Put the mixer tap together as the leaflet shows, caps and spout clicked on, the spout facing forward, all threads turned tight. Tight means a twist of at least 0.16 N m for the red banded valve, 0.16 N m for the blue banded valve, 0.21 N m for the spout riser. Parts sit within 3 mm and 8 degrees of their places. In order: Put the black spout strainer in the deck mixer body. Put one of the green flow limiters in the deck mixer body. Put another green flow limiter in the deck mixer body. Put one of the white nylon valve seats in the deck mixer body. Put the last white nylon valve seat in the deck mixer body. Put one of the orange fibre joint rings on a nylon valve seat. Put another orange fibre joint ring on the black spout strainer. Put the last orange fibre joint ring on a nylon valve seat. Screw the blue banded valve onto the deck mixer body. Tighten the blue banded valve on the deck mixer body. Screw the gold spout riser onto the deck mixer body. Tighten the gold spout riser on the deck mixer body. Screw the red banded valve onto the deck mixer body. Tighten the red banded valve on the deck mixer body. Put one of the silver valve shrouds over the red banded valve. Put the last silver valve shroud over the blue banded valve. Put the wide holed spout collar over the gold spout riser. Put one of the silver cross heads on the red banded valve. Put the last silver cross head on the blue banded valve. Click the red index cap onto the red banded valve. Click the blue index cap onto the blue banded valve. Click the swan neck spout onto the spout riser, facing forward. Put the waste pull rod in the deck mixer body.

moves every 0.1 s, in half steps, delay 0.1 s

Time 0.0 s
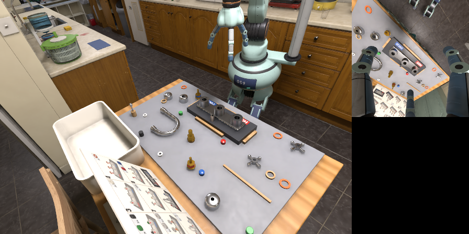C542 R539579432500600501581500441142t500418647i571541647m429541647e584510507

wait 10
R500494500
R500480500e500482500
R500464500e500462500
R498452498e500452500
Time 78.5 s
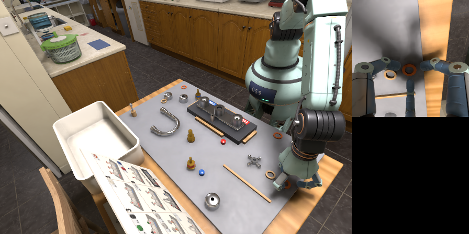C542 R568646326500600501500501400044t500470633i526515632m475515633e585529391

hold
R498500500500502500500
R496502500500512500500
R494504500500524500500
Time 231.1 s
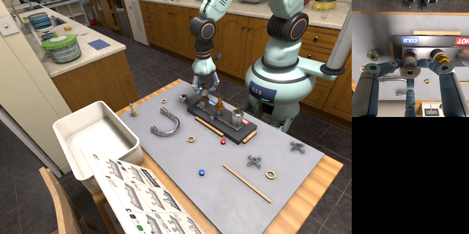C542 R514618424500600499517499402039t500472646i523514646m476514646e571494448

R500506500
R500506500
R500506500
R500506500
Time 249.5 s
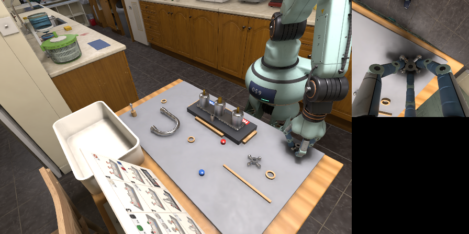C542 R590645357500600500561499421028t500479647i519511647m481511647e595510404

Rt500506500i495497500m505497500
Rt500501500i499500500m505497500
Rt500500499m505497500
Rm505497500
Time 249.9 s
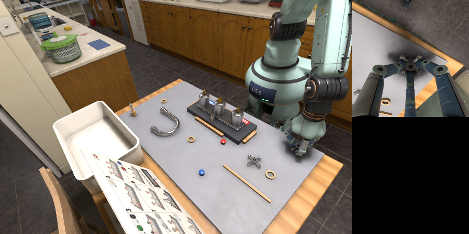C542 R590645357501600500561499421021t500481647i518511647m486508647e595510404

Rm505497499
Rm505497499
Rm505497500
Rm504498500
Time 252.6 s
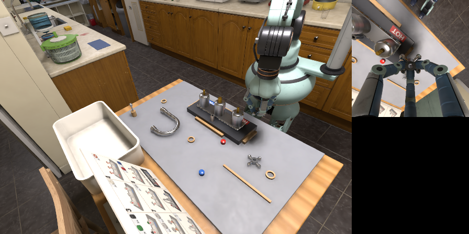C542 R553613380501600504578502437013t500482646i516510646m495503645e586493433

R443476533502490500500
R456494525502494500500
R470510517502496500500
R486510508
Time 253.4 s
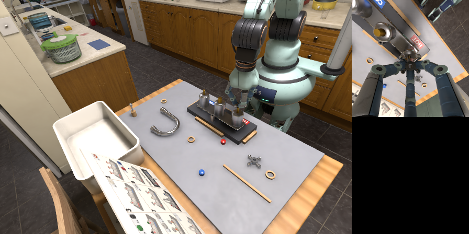C542 R543612386501600505581502442013t500482646i516510646m495503645e582493436

R496506498504500502500
R496508496
R498508498
R500508500
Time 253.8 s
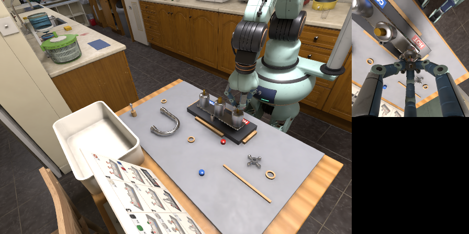C542 R542614386501600507581504442013t500482646i516510646m495503645e581494434

R500506500
R500506500
R500506500
R500506500i491491495m504497498
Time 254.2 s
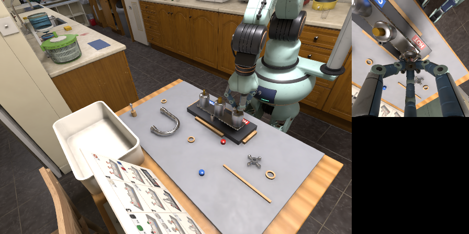C542 R542615386500600507581504442013t500482646i516510646m495503645e581495433

R500506500
R500506500
R500508500
R500510500
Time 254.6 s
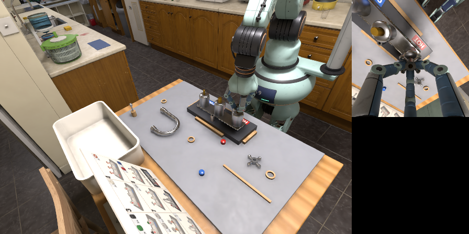C542 R542617386500600507581504442013t500482646i516510646m495503646e580495433

R500510500
R500508500
R500508500
R500508500
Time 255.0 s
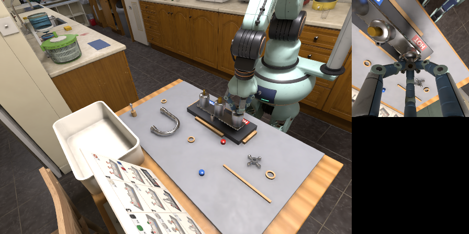C542 R542619386500600507581504442013t500482646i516509646m495503646e579496432

R500508500
R500510500
R500510500
R500508500
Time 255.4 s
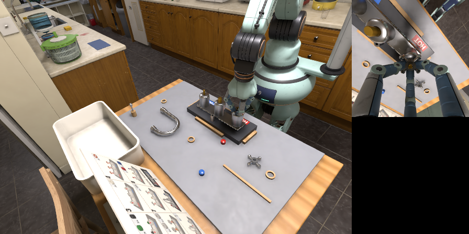C542 R542621386501600507581504442013t500482646i516509646m495503646e579497431

hold
R500500500
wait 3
Rm504498498
hold
Rt500507497i493493496m503499498
Rt500503499i497497499m501499500
R500498500t500499500i501500500m499500500
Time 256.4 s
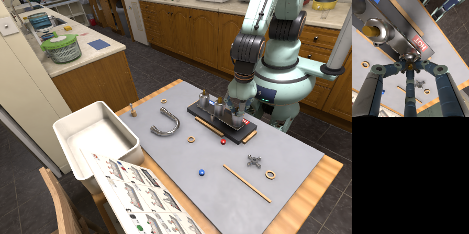C542 R542621386500600507581504442013t500481646i516510646m494503646e579497430

Rt500497500i503501500m497501500
R500496500t500495500i504502500m496502500
R500486500t500490500i509505500m484510501
R500474500t500493500i506504500
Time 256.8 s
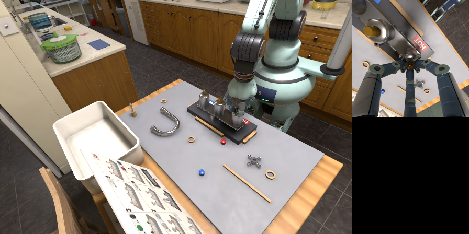C542 R542619386500600507581504442026t500475647i521512647m489506646e579496431

R502468502t500498500i502501500m488507500
R502466500
R500476500
hold
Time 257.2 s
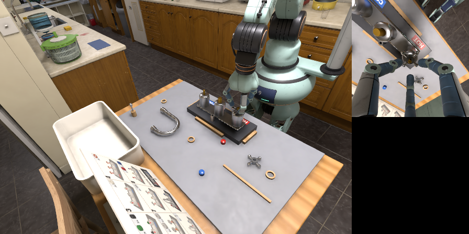C542 R542613386500600507581504442038t500473647i524513647m477513646e582494434

hold
hold
R504504482500502500500
R507508462500504502500
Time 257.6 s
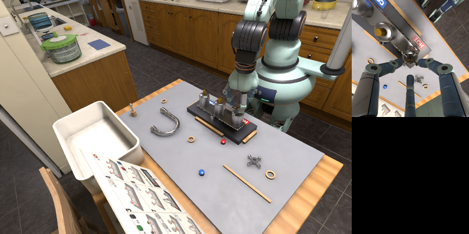C542 R543613383500600507581504441038t500473647i523513647m477513646e581494434

R509518448498506502500
R511528440496508500500
R513538430496510500500
R513542424496512500500
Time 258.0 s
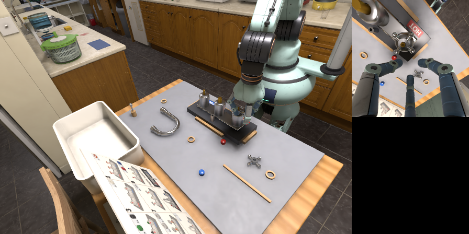C542 R544619371500600505577503437038t500473647i523513647m477513646e579500424

R513546422496512500500
R513548422494510502500
R513548430494510502500
R511546440494510500500
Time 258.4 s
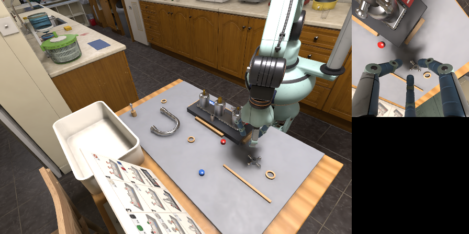C542 R547629355500600503572502430038t500473647i523513647m477513646e577510411

R509542452496508500500
R507540462496508500500
R504534476
R502528486498504500500
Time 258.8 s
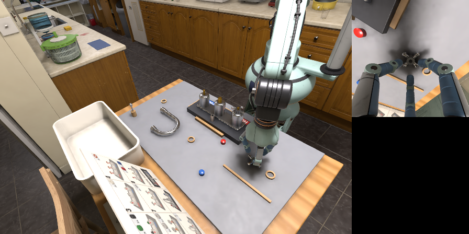C542 R548638346500600501568501426038t500473647i523513647m477513646e576517404

R500516494
hold
hold
hold
R498504500500502500500
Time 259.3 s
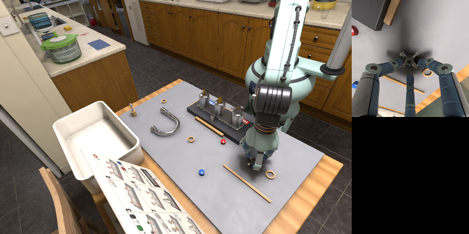C542 R548640345500600500567500426038t500473647i523513647m477513646e576519403

R496508500500504500500
R496510500
R498510500
R500510500
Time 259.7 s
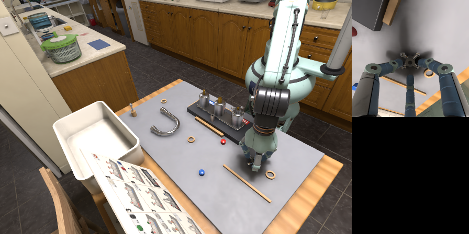C542 R548642345500600500565500424038t500473647i523513647m477513646e575520402

R500510500
R500512500
R500510500
R500508500
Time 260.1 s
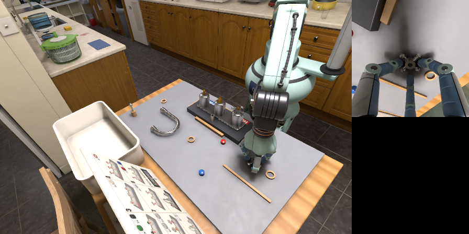C542 R548644345500600500565500424038t500473647i523513647m477513646e574521401

R500506502
R500506502
R500506500
hold
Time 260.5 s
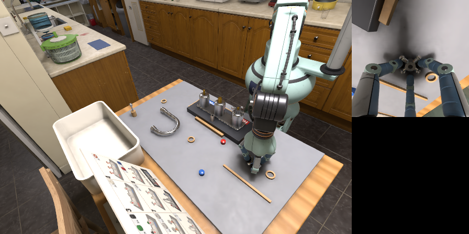C542 R548646345500600500565500424038t500473647i523513646m477513646e574522401

R500500500
Ri500501500
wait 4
Rt500505500i496498500m504498500
hold
Rt500505500i496498500
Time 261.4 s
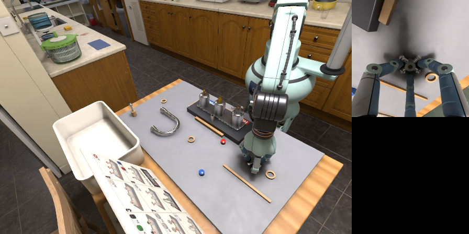C542 R548645345500600500565500424032t500476647i521512647m479512646e574522401

Rt500505500i496497500m504498500
Rt500505500i496498500m504498500
Rt500503500i496497500
Rt500499500i498499500m504498500
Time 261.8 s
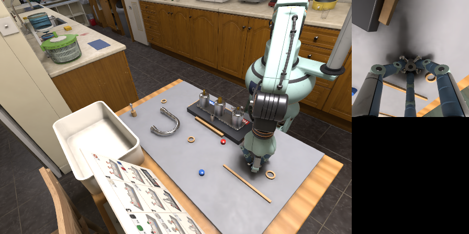C542 R548645345500600500565500424024t500481647i518511647m483510646e574522401

Ri500500499m504498500
Rm504498500
Rm504498500
Rm504498500
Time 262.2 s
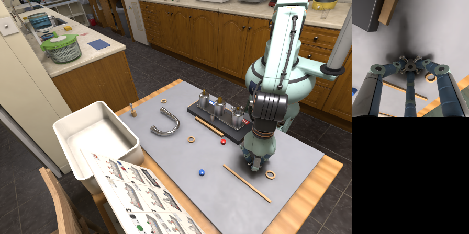C542 R548645345500600500565500424022t500479647i518511646m487507646e574522401

Rm504498500
Rm504497500
Ri501500500m504497500
Rm504497500
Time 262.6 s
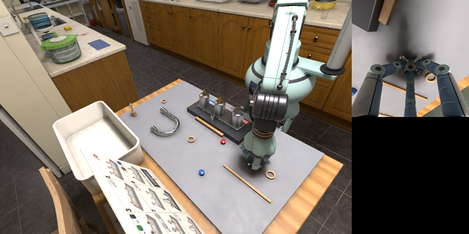C542 R548645345500600500565500424018t500479647i519511646m492504647e574522401

Rm505497500
Rt500504498i496498498m504498497
Rt500507497i492495496m507496494
Ri492495497
Rm505497497
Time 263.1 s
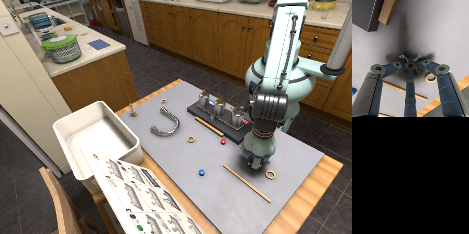C542 R548646345500600500565500424013t500481646i517510645m496503645e574522401

hold
hold
R500488500500502500500t500504499i496497498m503498498
R500472500500506500500
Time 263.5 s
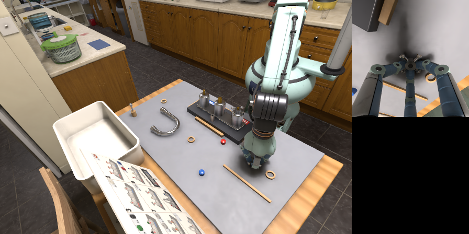C542 R548645345500600500565500424013t500481646i517510646m495503645e574521401

R498456504500512500500
R496444508500520500500i495496498
R492432520500526498500t500505498m504498498
R485426532500530498500t500506497i493495497m505498497
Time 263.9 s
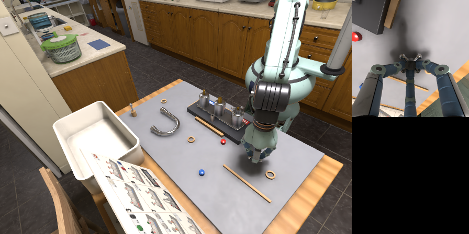C542 R547635347500600500556500417013t500481646i517510646m495503645e576514407

R475428550500534498500t500507497i492494496m506497497
R469436563500536498500m505497497
R463448575502538498500
R461464581502536498500
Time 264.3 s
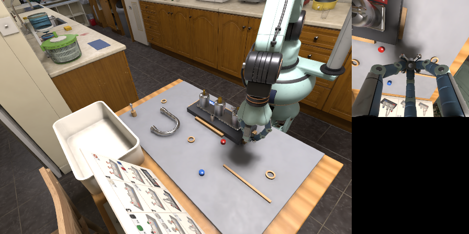C542 R542620359501600499532499405013t500482646i517510646m496503645e577503420

R456474587502536498500
R456480589502538498500
R456484589502538498500
R456486589502536498500
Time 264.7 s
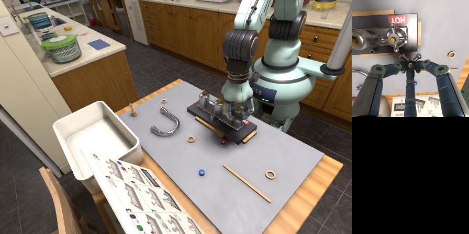C542 R533614378502600499504499400013t500482646i517510646m496503645e576497432

R456484589502536498500
R456484587502536498500
R456486589504536498500
R458488587504536498500
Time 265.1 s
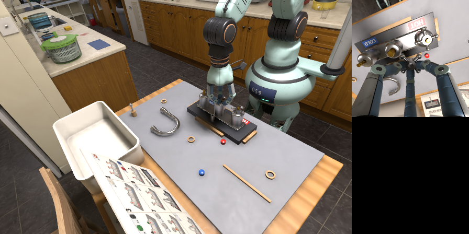C542 R523611398504600499476500403013t500482646i517510646m496503645e575494442

R459490583504534498500
R463496577502532498500m504498498
R467502567502528500500
R473508554504522500500
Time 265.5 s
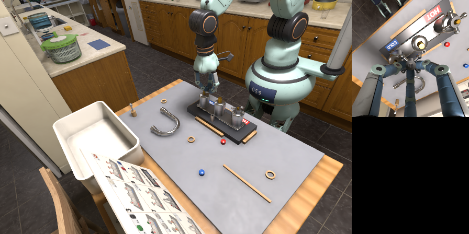C542 R515609417506600498452501412013t500482646i517510646m495503645e573493448

R481516538504516500500
R488520524502512500500
R496514512
hold
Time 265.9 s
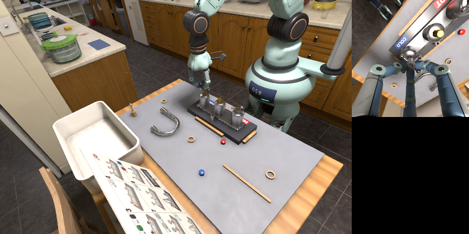C542 R512613424506600499442503419013t500482646i517510646m495503645e570494449

Ri492493495
hold
hold
R496504500
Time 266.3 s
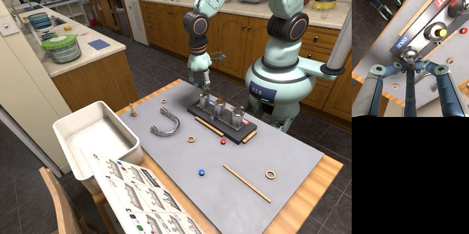C542 R512613424506600500442503418013t500482646i516510645m495503645e570494449

R496506500
R498506500
R500506500
R500506500
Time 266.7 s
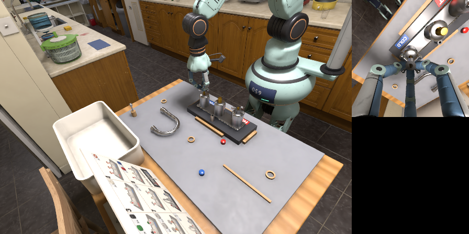C542 R511614424506600500442503418012t500482646i516510645m495503645e569495449

R500506500
R500506500
R500506500
R500506500
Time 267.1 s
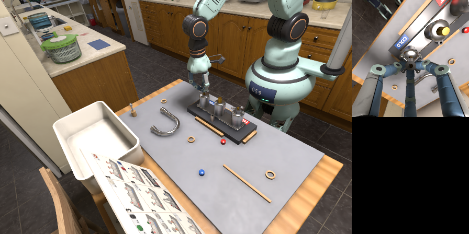C542 R511616424506600500442503418012t500482646i516510645m495503645e568495448

R500508500
R500508500
R500508500
R500510500
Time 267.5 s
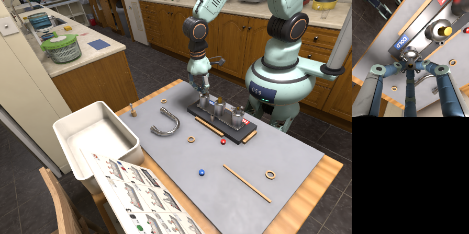C542 R511617424506600500442503418012t500482646i516510645m495503645e567496448

R500510500
R500508500
R500508500
R500510500
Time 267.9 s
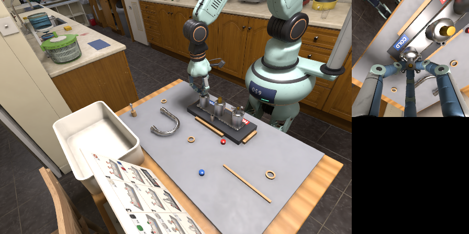C542 R511619424506600500442503418012t500482646i516510645m495503645e566497447

R500508500
R500504500
hold
Rt499507497i493493496
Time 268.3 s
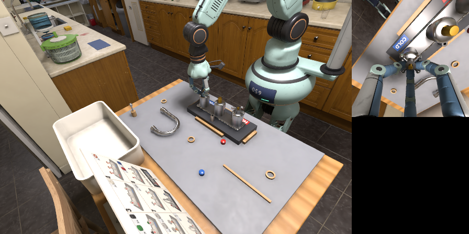C542 R511621424506600500442503418012t500482646i516510645m495503645e565497447

hold
R500500500t500506498i494494497m503498499
Rt500502499i498498499m501499499
R500498500t500499500i501501500m499501500
R500496500t500497500i503501500m497502500
R500494500t500495500i504502500m496503500
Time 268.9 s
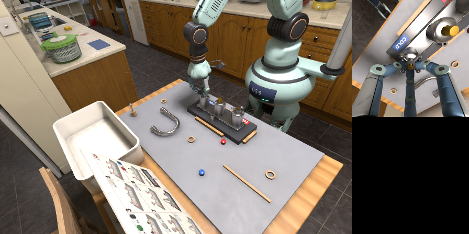C542 R511621424506600500442503418015t500480646i518511646m494503646e565497447

R500486500t500490500i509504500m484509500
R500476500t500494500i506503501m484509501
R500466500t500498500i502501501
R500464500500500498500
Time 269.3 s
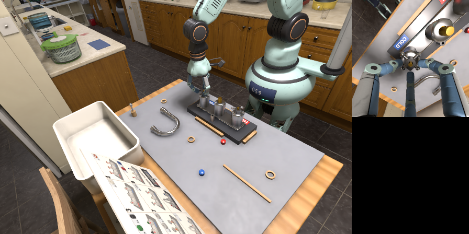C542 R511617424506600500442503418037t500472646i525514646m480511646e568495448

R500478500
hold
hold
hold
